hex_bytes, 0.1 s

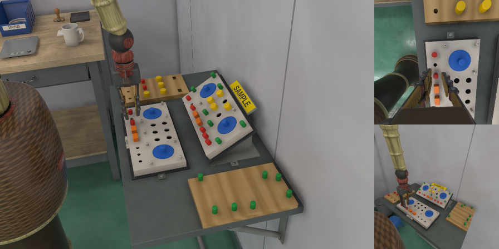R -234 768 1125, -1 100 0, 97 1 22, 27. Base. Camera 848, -3 60 80, 100 4 0

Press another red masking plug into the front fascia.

8F88537D8800800800CB4800800800
